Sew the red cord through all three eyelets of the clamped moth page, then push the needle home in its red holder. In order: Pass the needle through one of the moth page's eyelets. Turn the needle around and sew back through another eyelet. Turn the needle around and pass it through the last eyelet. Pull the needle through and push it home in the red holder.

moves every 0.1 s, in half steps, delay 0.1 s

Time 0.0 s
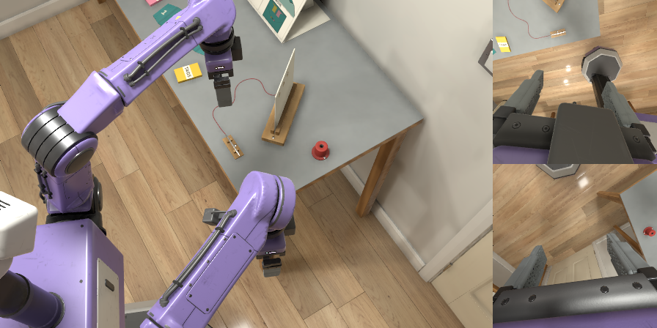C564 R501731320501600499487501599094e451685253 L479723406500600500514500401094e421675346

hold
B501500504
B505500513
B510500527
B515501541
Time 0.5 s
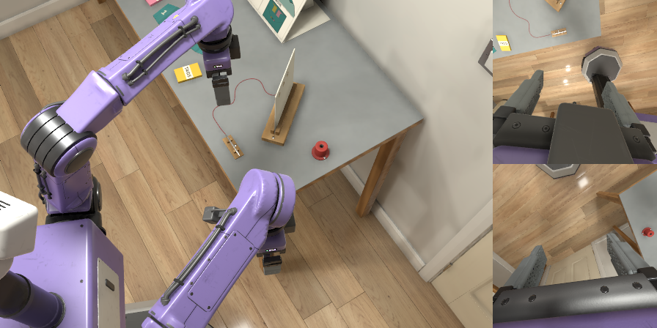C564 R502730322501600500485501599094e452685254 L477723407500600500516500401094e421675346

R503502507 L501502504 B519501553
L499502506 B523501563
B526502571
B529502579
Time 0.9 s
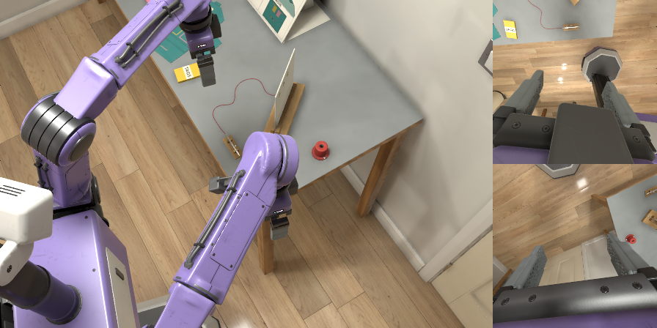C564 R503731340501600499470501595094e463685264 L466723421500600500530500405094e419675351

L498500502 B530502583
B530502582
R500500502 B530502582
B529502578
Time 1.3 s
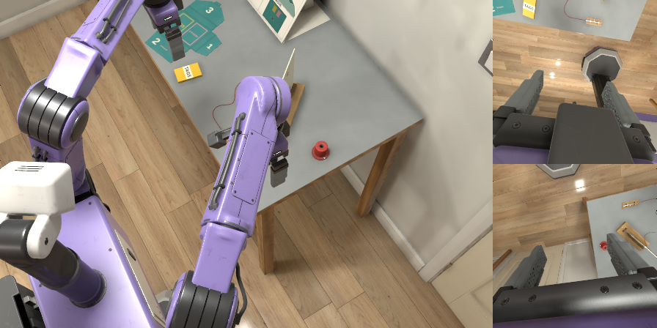C564 R500731367501600500449501586094e478685283 L446723437500600500551500414094e416675358

B526502572
B523502564
B519501553
R499498496 L501498496 B515501540
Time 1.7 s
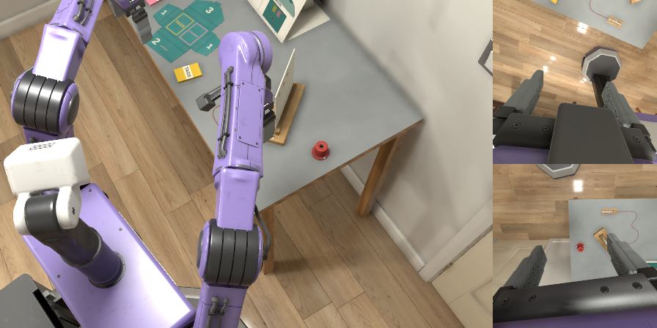C564 R492731389501600500433501575094e488685303 L425723447500600500567500426094e411675364

B510501527
R503498494 B505501514
R503498494 L505498497
hold
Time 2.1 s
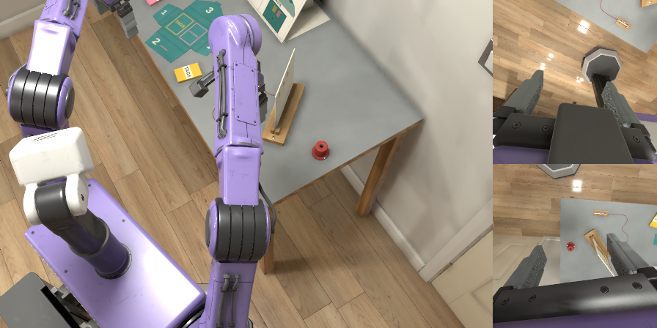C564 R489731396501600500429501570094e490685312 L418723450500600500572500430094e409675366

hold
hold
hold
R504512509508504501460 L508514499500506498460 B500500500
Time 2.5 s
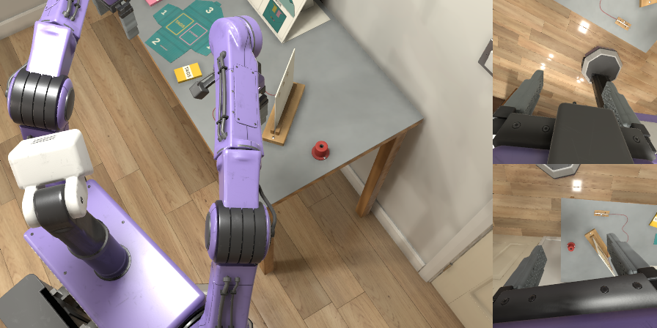C564 R489730395501600500429501570094e490685312 L419723449500600500571500430094e409675366

R509524516518510503460 L519528497501516496460
R518542526529516507460 L534552492499528494460
R522552533537520509466 L547570490499540492472e509502498
R527560540541522510500 L555584488498546489500e510502502
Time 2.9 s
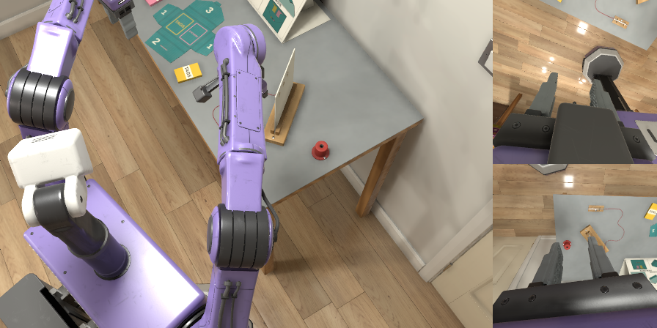C564 R490735398499600510433492574026e492684309 L422728449502600500565499424037e409675366

R529560542543524510500 L559590489498550489500
R528562544543524510500 L559592489498550489500
R529560542545524510500 L559592489500550490500
R529560542545524510500 L557592488500550488500
